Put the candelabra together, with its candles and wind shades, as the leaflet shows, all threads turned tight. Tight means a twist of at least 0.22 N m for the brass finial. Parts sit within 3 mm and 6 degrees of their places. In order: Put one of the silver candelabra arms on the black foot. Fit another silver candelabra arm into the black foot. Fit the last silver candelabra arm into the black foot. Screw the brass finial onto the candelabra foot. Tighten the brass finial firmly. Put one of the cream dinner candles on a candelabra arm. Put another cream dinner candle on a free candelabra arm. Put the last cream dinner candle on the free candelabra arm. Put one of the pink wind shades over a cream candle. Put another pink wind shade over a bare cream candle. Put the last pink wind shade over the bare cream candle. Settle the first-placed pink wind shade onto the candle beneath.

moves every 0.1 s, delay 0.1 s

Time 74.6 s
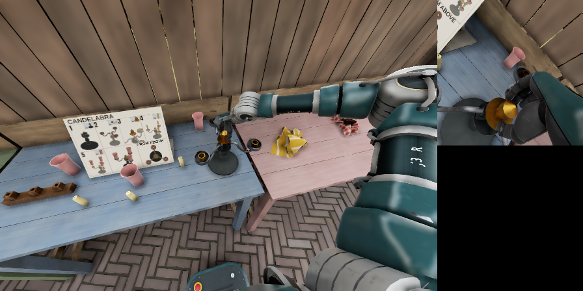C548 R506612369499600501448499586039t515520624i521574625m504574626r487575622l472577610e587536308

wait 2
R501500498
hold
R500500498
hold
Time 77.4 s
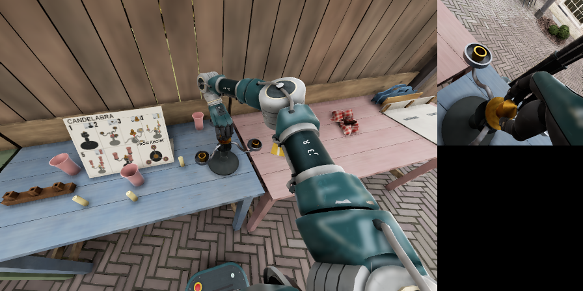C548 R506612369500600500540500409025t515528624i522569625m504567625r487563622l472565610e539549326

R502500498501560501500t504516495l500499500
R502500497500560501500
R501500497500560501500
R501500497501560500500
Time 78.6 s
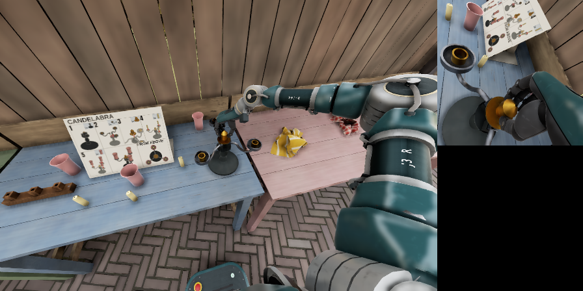C548 R506613369501600499410501543024t516529624i522570626m504568625r487563622l472564610e587537309

R499499498501501500500
hold
hold
hold
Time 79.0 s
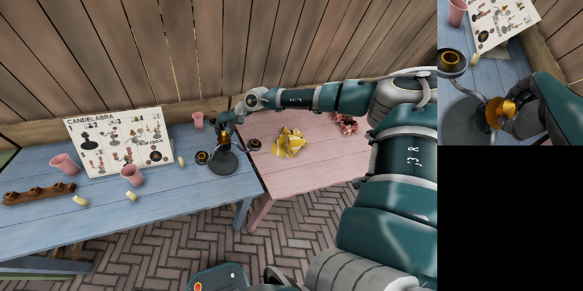C548 R506613368500600499411501545024t516529624i521570626m503567625r487563622l472564610e587536309

hold
R499498498
R498498498
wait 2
R498498498501495500500t501508498i500494499m500498499
R499498498501489500500t501500500i500499500m500499500
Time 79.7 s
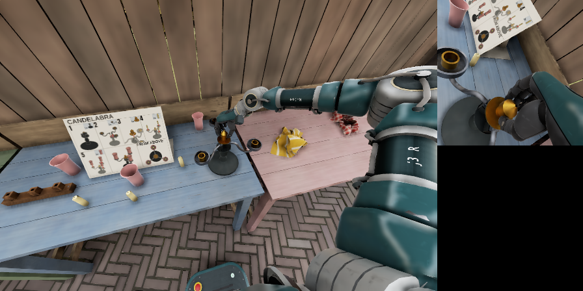C548 R506613368500600500410501543025t516529624i521570626m503567625r487563622l472564610e587537309

R499499498500476499500t500499500i500501500m500501500r500501500l500501500
R499499498500464499500t499499500i500502500m500502500r500502500l500502500
R499500499500456499500t499498500i500502500m500503500r500503500l500503500
R499500500500449500500t499498500i500503500m500503500r500504500l500504500
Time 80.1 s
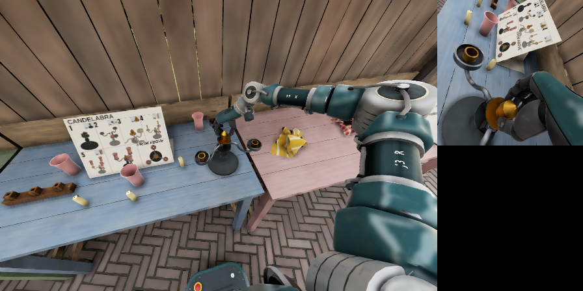C548 R506612369501600500400501499029t516526624i521572626m503569625r487565622l472566610e583546313

R498501499500443500500t499494500i500503500m501505500r500509500l500509500
R498501499501440500500i500501500r500508500l500510500
R498500499501439499500r500506500l500507500e437508523
R499499498501439499500t500498500
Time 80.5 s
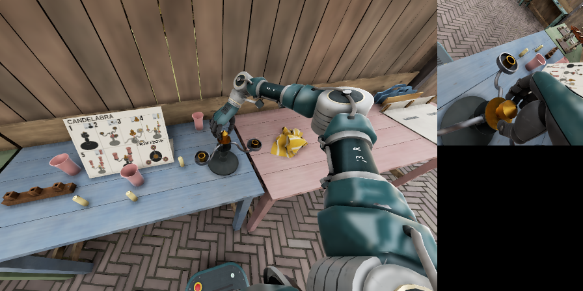C548 R505613369499600501426500433038t515521624i521574626m504574625r487573622l472576610e569551320

R498499498501439498500
R499500498501439498500
R499499499501439498500
R500499499501439498500
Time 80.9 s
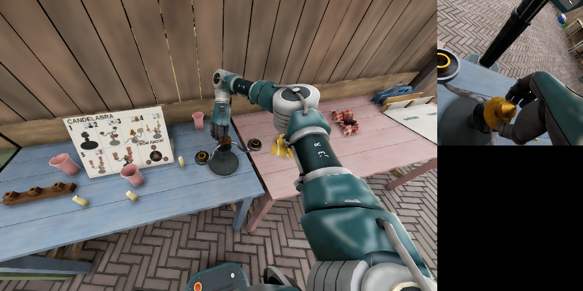C548 R505613368498600501504501400039t515520624i521574626m504574625r487575622l472577610e546552326

R500499499501439498500e478484499
R500499499501439498500e489475497
R500498499502439498500
R500499498501440499500
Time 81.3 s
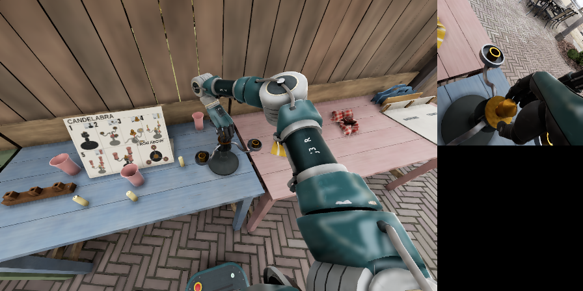C548 R505613369499600500579501438039t515520624i521574626m504574625r487575622l472577610e538545325

R500499498501440499500e518476495
R500499498500440500500
R500499498500440500500e533484493
R500499498500440500500
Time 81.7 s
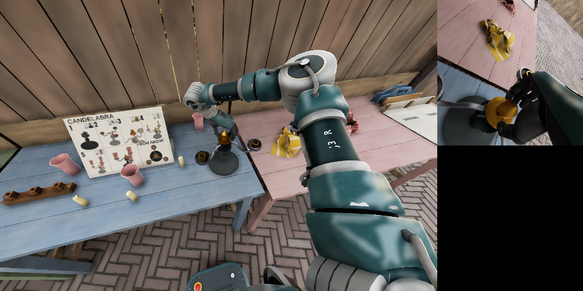C548 R505613369499600499598501520039t515520624i521574626m504574625r487575622l472577610e545535323

R500499498501440500500
R500499498501440500500
R499499497501440500500
R500499498501440500500
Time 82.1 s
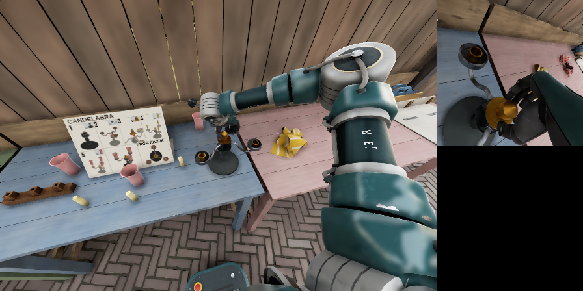C548 R505612368500600499538501592039t516520624i521574626m504574625r487575622l472577610e568531317

R500499498501442500500
R501499499501449500500
R501500499500454500500e526502485
R500499500500465500500
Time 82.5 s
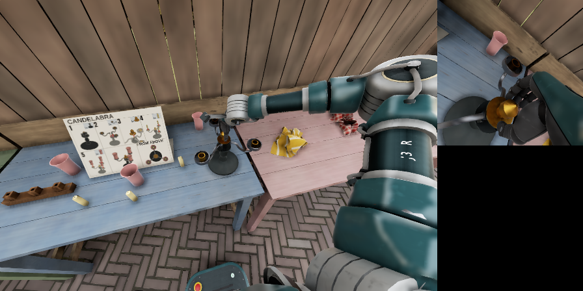C548 R505613368501600499464501593039t515520624i521574626m504574625r487575622l472577610e583533310

R499498501501482501500
hold
hold
hold
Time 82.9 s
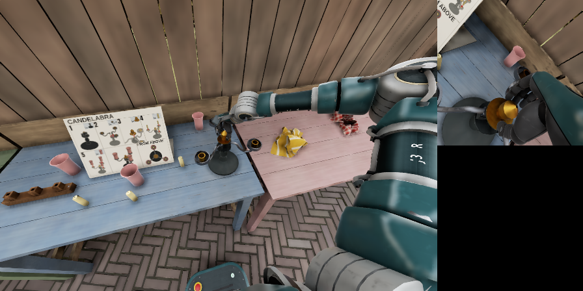C548 R505612368500600500449500586039t515520624i521574626m504574625r487575622l472577610e586533309

hold
R500499499500500500500
R500500499
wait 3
R500500498500502500500t500504500i500493499m500495500r500494500l501497499
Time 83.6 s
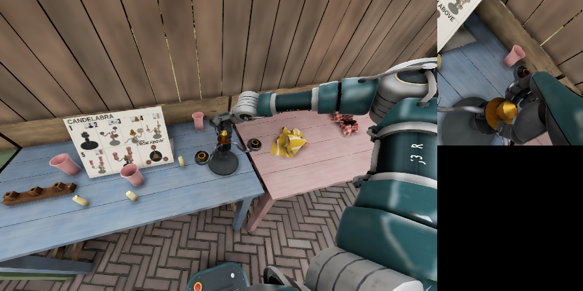C548 R506613368500600500449500586039t515520624i521574626m504574625r487575622l472577610e586533309

R501500498500505500500t500510500i500488499m500490500r500489500l501491499e503506500
R501500498500510500500t499511501i500491500m500488500r500489500l500489500e503509501
R500500498500517500500t500499500i500499500m500502500r500497500l500495500e499511504
R500501498500533499500t500503498i500496498m500503499e488511511
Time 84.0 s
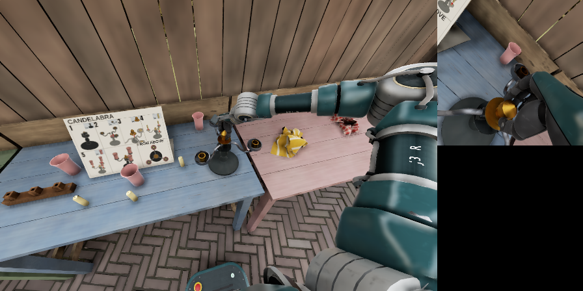C548 R506613368500600500458500591026t515527625i521569626m504567626r487564622l472567609e587535309

R499501498499549499500t501511496i499492497m500501498
R498500499500558500500t501514496i499490497m500497498
R498499499500560500500
R499499500500560499500t503514497i499488498m500496500r500497500l500497500
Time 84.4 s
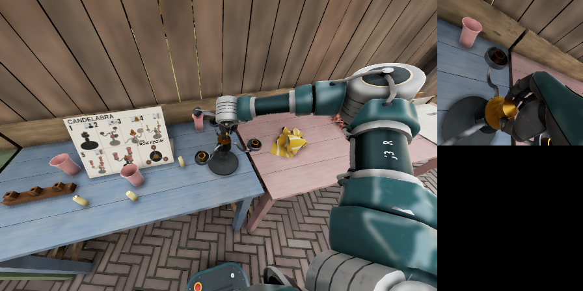C548 R506613368499600499526501597026t514528623i521569625m504568624r487566622l473568609e577537315

R499499500500560499500t503514496e448502518
R499500500500560499500t503516496e449502514
R499500500500560500500r500498500
R500500500499560500500l500499500e460511508
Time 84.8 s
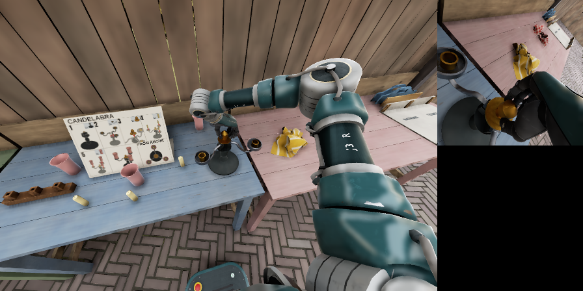C548 R506613369500600500594500534025t513528624i521568626m504566625r487563622l473565609e553539324

R500500500499560500500e463510505
R500500500500560500500e466511504
R500500500500560500500t505517495m500497499
R501500500500560501500
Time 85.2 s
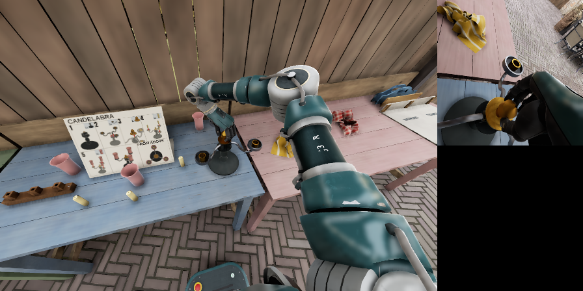C548 R506613369500600500592500461025t513528624i521569626m504567625r487562622l473564609e542542325

R501500499500560501500
R502500499500560501500
R502500499500560501500
R502500499501560501500e527508500
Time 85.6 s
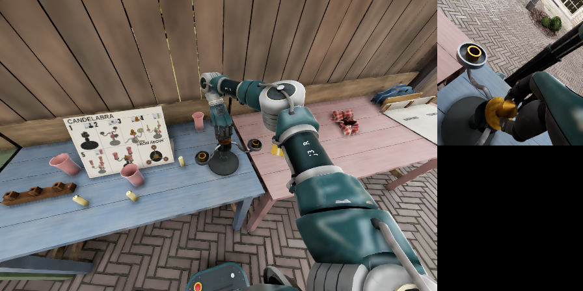C548 R506613369500600500531500405024t514528624i521569626m503566625r487562622l473564609e539550326

R502500498501561501500
R502500498500561501500
R503500498500561501500e559497488
R502500498500560501500t506516496i500488497
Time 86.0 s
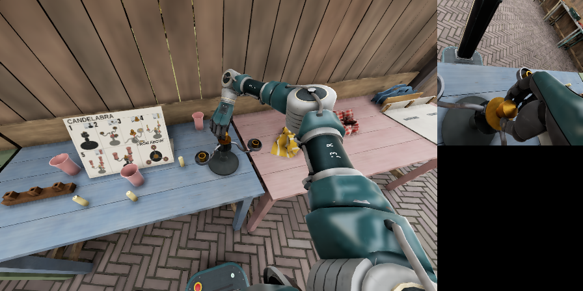C548 R506613369501600500449500414024t513528624i521569626m503566625r487562622l473564609e554552324

R502500498501560501500
R502500498501561501500e555487474
R502499497501558501500
R501499497501542502500
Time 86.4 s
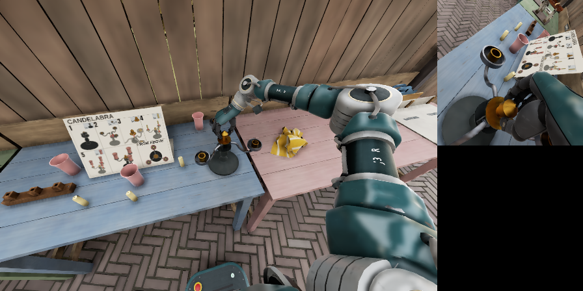C548 R506613368501600500402501482024t513529624i522569626m503567625r487562622l473564609e578547316

R500499498501525502500
R500499498501516501500
R500499498501514500500
R500499497501513500500t506514496m501495498
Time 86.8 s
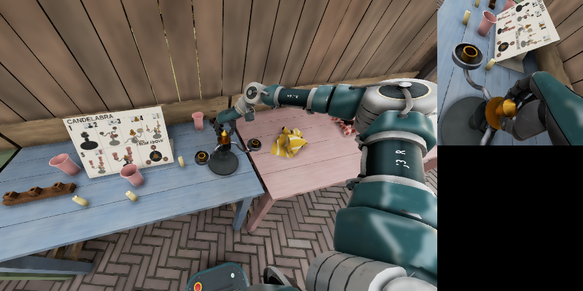C548 R506613368500600500402500519024t514529624i522570626m503567625r487562622l473564609e586542311

R500499497500513500500
R500499498500513500500
R500499497501513500500
R500499497501512500500
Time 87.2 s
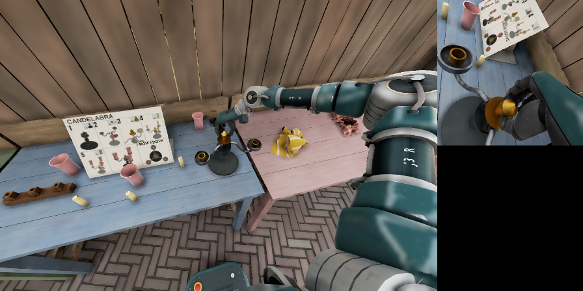C548 R506613368500600499407501537024t515529624i522570626m504567625r487562622l473564609e587538309

hold
R500499497501503500500
hold
hold
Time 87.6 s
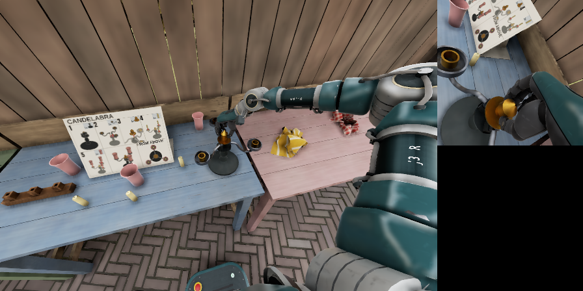C548 R506613368500600500411500545024t515529624i522570626m504567625r487562622l473564609e587535308

R499499498500500500500
hold
hold
hold
R499499498501494500500t504511497i499489497m500496499
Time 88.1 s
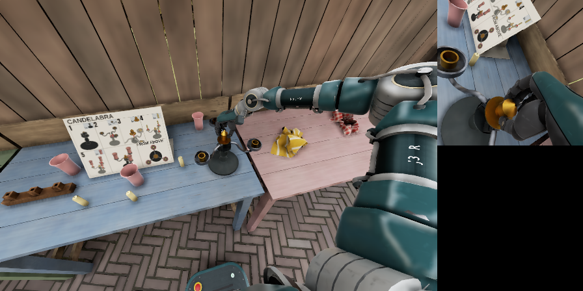C548 R506613369500600499411501546024t516529624i522570626m504567625r487562622l473564609e586535308

R499499498501487500500t501504499i499496499m500499499
R500500498501475500500t499500500i500501500m500501500
R500500498501464500500t499499500m500502500r500502500l500502500
R500500498501456500500t500498500i501501500m500502500r500503500l500503500
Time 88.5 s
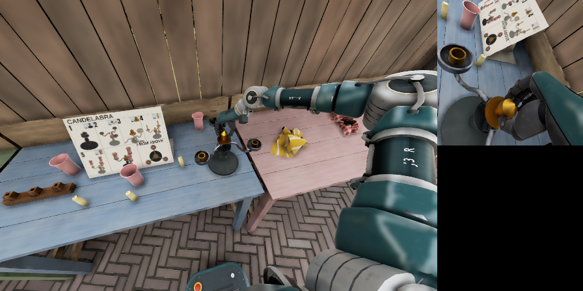C548 R506613369501600500404501529026t516528624i521571626m504568625r487562622l473564609e586540310

R499500499500448499500t500497500i500501500m500502500r500503500l500503500
R499499499500443499500t500494500i500504500m500504500r500506500l500506500
R498499499500440500500t500494500i499503499m501506500r500510500l500509500
R498499499500439500500i500501499m500504500l500508500
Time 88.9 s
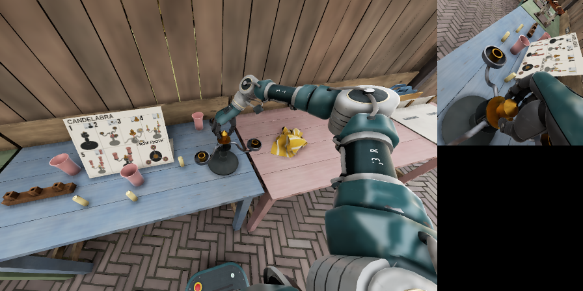C548 R506613369501600500409501459033t516525624i522574626m504571625r487566622l472568609e575549318

R498500498500439499500t500497500m500501500
R498499498501439499500i500499500l500502500
R499499498501439499500
R500498498501439498500e454495502
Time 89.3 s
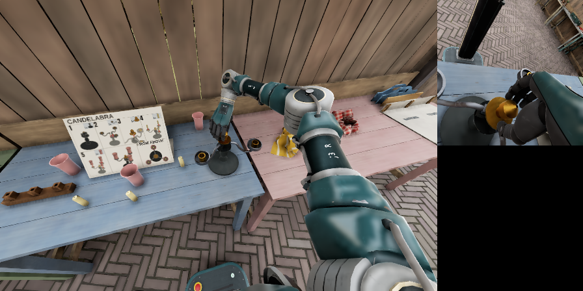C548 R505613369498600500472500404040t515520624i522575625m504575625r487574622l472576609e551553325

R500498498501440498500
R500498499502440498500
R500499499502439499500
R500499499501439499500
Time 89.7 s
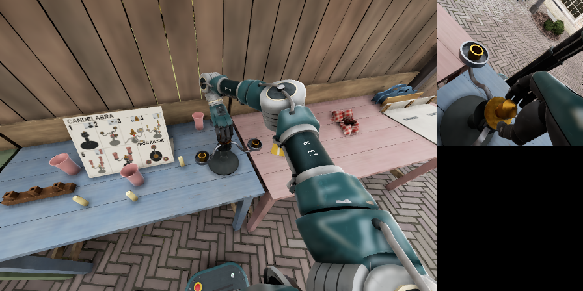C548 R505613369499600500563501423040t515520624i521574625m504575625r487575622l472576609e539547326

R500498499501439499500e511476497
R500499498501440499500
R500499497500440499500
R500499498500440499500
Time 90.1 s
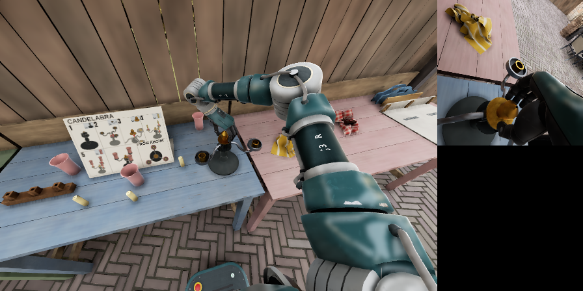C548 R506613369499600500599501488040t515520624i521574625m504575625r487575622l472576609e544540324

R500499498500440500500
R500499498500440500500
R500499498500440500500e546491485
R500499498501440500500
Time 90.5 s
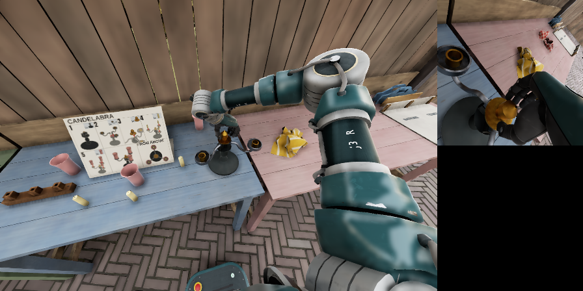C548 R506613369500600499573500568040t515520624i521574625m504575625r487575622l472576609e559533321

R500499497501440500500e554509480
R500499498500442500500
R501499499500448501500
R501499500501453501500
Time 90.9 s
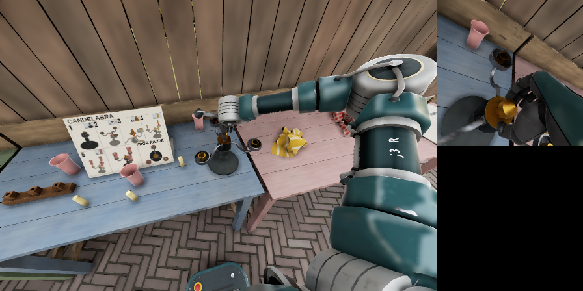C548 R506613368501600499496501600040t515520624i521574625m504575625r487575622l472576609e579534313

R500499500501465501500
R499499501501483501500
R499499500
hold
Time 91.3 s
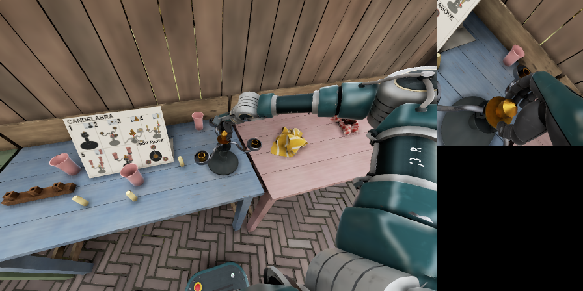C548 R506613368500600500449500586040t515520624i521574625m504575625r487575622l472576609e587537308

hold
hold
R500499499500502500500t500502501i500497500m500498501r500496500l500497500
R500499499500505499500t500508501i500491500m500492501r500491500l500491500
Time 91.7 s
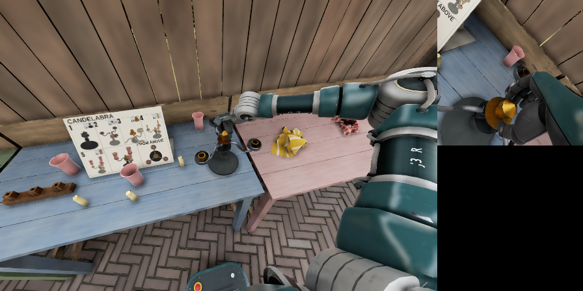C548 R506613369500600500449500586040t515520624i521574625m504574625r487574622l472576609e588537308

R499499498500510499500t500511500i500488500m500488500r500488500l500488500
R498499498499517500500t500501499i500499499m500500499r500496499l500496500
R499501497499533500500t500503498i499498498m500503499e487508511
R499501498499549500500t501510497i499495498m500502499
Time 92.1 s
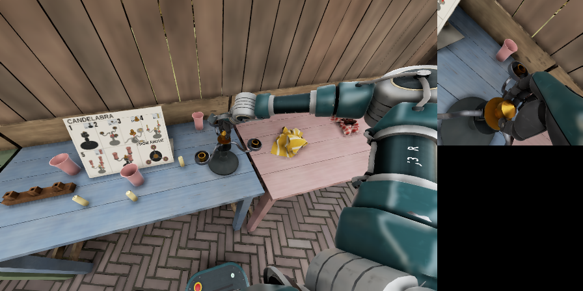C548 R506613368500600499475501597029t515526624i522571625m504570625r487565621l472568609e585537311

R498500499500558500500t501514496i499491498m500498499
R498500500500560500500
R498500500500560499500t503515496i499489498m500496499r500498500l500497500
R498500500500560499500e447499518
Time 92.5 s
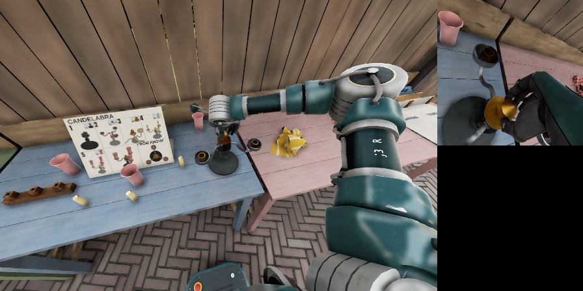C548 R506613369499600499546501589025t513528623i521569625m504568624r487566621l472569609e573538318

R499500501500560500500t505515496
R499499501499560500500
R499500500499560500500e457511509
R500500500499560500500t506516496e459506506
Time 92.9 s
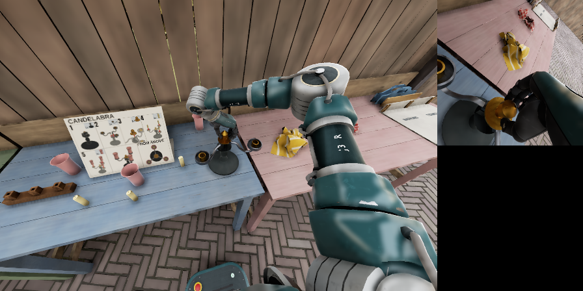C548 R506613369499600500597501524025t512528623i521569625m504566624r487565621l472566609e553540324

R500500501500561500500e465507503
R500500501500561500500
R501500500500560501500
R502500500500560501500t507515496
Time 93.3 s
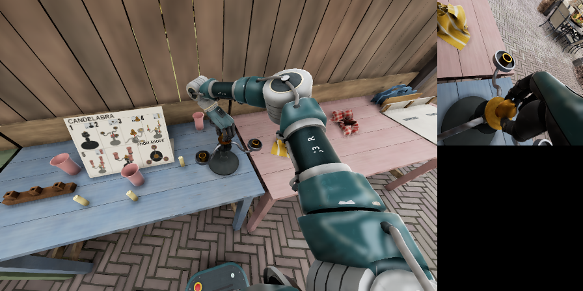C548 R506613369500600500582500442024t513528623i521569625m504567624r487564621l472566609e540544326

R502500500500560501500
R502500500500561501500
R503501499501561501500
R503500499501561501500
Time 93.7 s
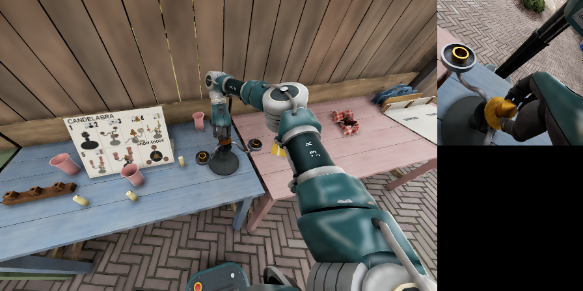C548 R506613369500600501500501400025t514528623i521569625m504566624r487564621l472566609e544552326

R503500498500561501500
R503500498500561501500
R503500498500561501500
R503500498500561501500
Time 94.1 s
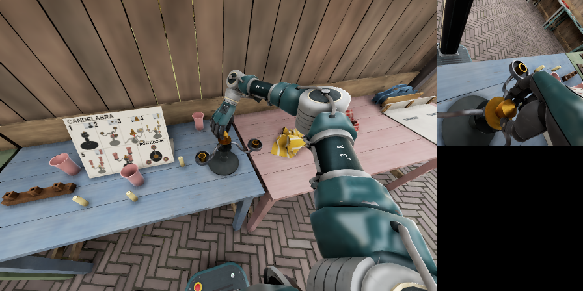C548 R506613369501600500432501427024t513528623i521569625m504567624r487564621l472566609e561552323

R503500497501561501500
R502500497501559501500t508514496e546485474
R501500497501552502500
R500500497501545502500i500487496m500497499
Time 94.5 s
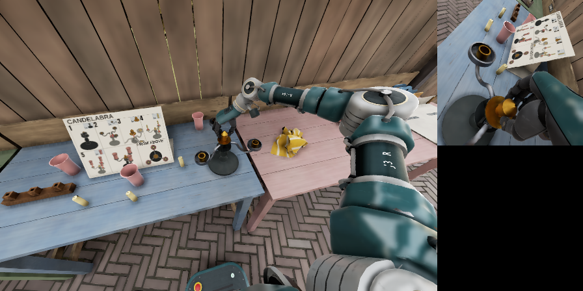C548 R506613369502600500400502502024t514530623i521571626m504568624r487564621l472566609e583547313

R500499497500538502500
R499499497500524501500
hold
R499499497501502500500t504512497i499486497
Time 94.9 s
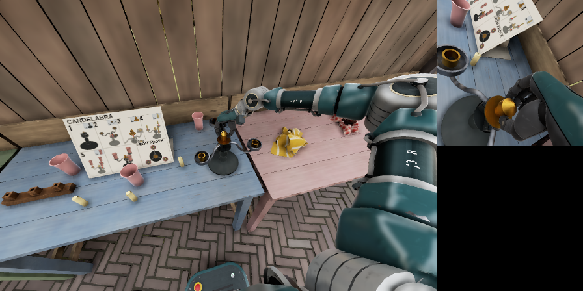C548 R506613369501600499411501545024t516530623i521571625m503567624r487564621l472566609e588539308

R499499497
hold
R499499498500500500500
hold
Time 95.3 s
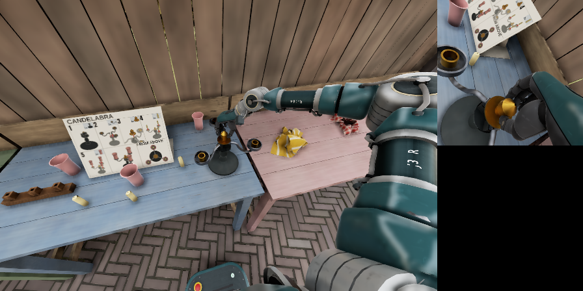C548 R506613368501600500411501545024t516530623i520571625m503567624r487564621l472566609e588539308

hold
hold
R499499498501495500500t503511497i500489498
R498499498501488500500t501505499i500495499m500499500
R498500498501475500500t500499500i500501500m500501500
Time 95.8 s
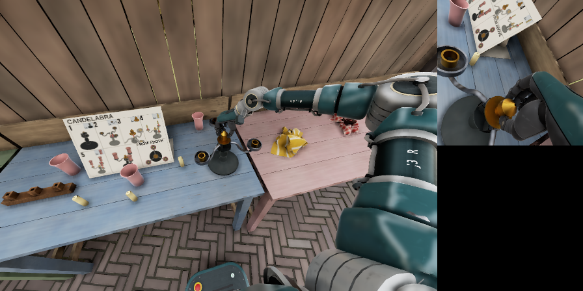C548 R506613369501600500410501544024t516530624i520571626m503567624r487564621l472566609e588539308

R499500498500463500500r500501500l500501500
R499500498500453500500t500498500i500501500m500502500r500503500l500503500
R499500499500447500500t500498500i500502500m500502500r500504500l500504500
R498500499500442500500t500496500i500504500m500504500r500505500l500505500
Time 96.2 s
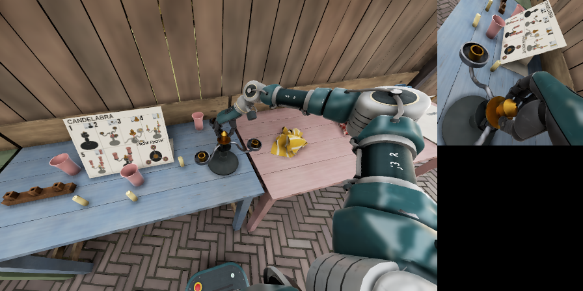C548 R506613369501600500400501497028t516528624i520573626m503569624r487566621l472567609e583547313

R498500499500440500500i500502500r500503500l500503500
R498499499500439499500t500496500i500499500m500502500r500503500l500503500
R498499499501439499500t500496500m501500500r500504500l500506500
R498499499501439499500i501499500m501500501r500504500l500505500
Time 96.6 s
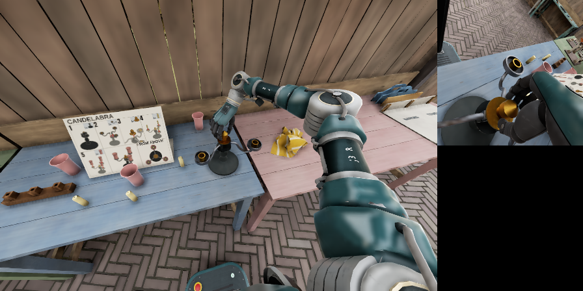C548 R506613369500600500436500424035t516524624i520575626m503573625r487570621l472572609e563553323

R499499498501440499500t500497501m501501501
R500499498501440498500
R500498499501439498500e465486501
R500498499501439498500
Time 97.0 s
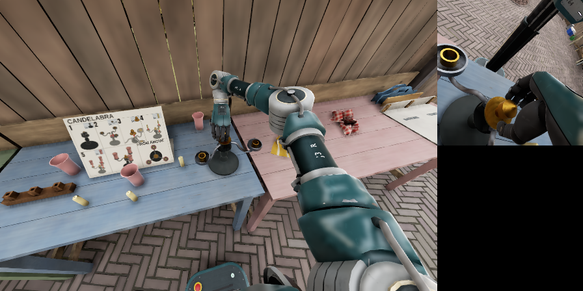C548 R505613369498600500516501401039t515520624i521574626m504574625r487574621l472576609e542553326

R500498499501439498500
R500499498501439499500e505479498
R500499499501440500500
R500499498501440500500
